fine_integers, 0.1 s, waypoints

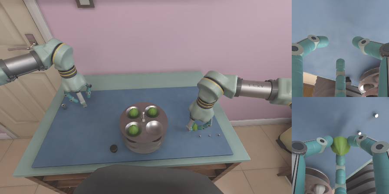R 461 -184 63, 1 1 -100, -97 -22 -1, 29, tips 0 -23 146, 19 11 147, -19 11 147. L 526 323 120, 0 -2 -100, 91 -42 1, 47, tips 0 31 146, 27 -15 147, -27 -15 147. Base. Camera 107 6 598, 69 5 -72, 7 -100 0
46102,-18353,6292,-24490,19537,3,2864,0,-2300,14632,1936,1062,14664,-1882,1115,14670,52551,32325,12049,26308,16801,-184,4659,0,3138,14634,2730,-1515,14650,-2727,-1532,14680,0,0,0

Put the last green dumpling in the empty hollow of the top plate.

42238,-13006,12680,-23962,20148,43,1436,0,-1900,14532,1242,864,14366,-1482,815,14470,54393,40804,9479,23977,20247,-48,4618,0,3077,14629,2734,-1531,14644,-2738,-1538,14674,12,5,1
